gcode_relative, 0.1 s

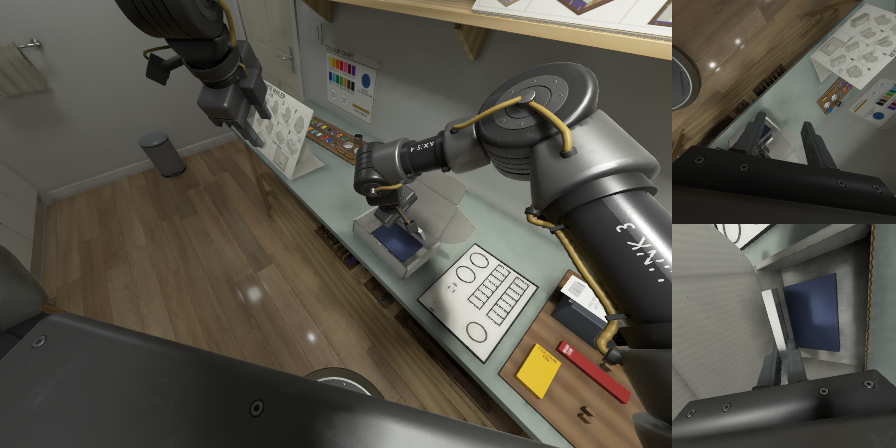R 607 -81 137, 42 -37 -83, -63 54 -56, 9. L 493 246 438, 46 0 -89, 89 0 46, 50. Base. Head 13 50. Camera 126 17 647, 62 14 -77, 22 -98 0

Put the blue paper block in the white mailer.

T1 G91 G1 X1.3 Y-0.7 Z-8.8 A-0.2 B-0.2 C-0.1 S0.2
